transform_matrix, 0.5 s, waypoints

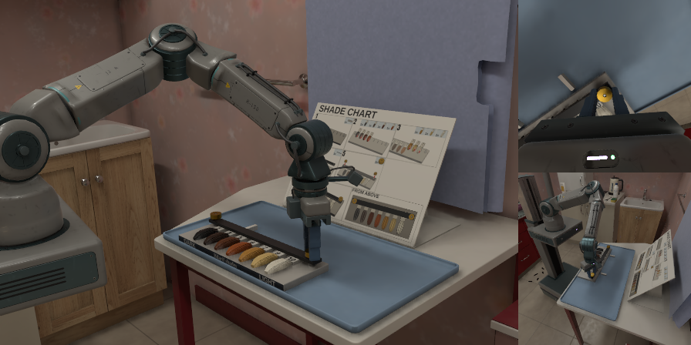R 550 -213 55, 0 1 -100, -37 -93 -1, 27. Base. Camera -50 -1037 510, 49 83 -27, 85 -52 -5
matrix: 0.930 -0.367 0.004 0.550 -0.367 -0.930 0.007 -0.213 0.001 -0.008 -1.000 0.055; gripper: 0.027
base: 0.000 0.000 0.000

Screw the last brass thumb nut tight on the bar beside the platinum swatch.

matrix: 0.925 -0.380 0.004 0.550 -0.380 -0.925 0.007 -0.213 0.001 -0.008 -1.000 0.064; gripper: 0.038
